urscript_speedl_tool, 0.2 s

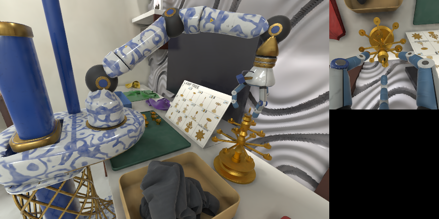R 319 192 500, 1 100 6, 10 -6 99, 75, tips 0 -46 146, 39 23 146, -39 23 146. Base. Camera 1255, 1 39 92, 100 -4 0

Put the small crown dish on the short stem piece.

speedl(in_tool([0.041, 0.032, -0.128, 0.00, 0.00, 0.00]), a=5)
rq_move(120)
set_thumb([0.000, 0.000, 0.000])
set_index([0.000, 0.000, 0.000])
set_middle([0.000, 0.000, 0.000])
set_base([0.000, 0.000, 0.00])
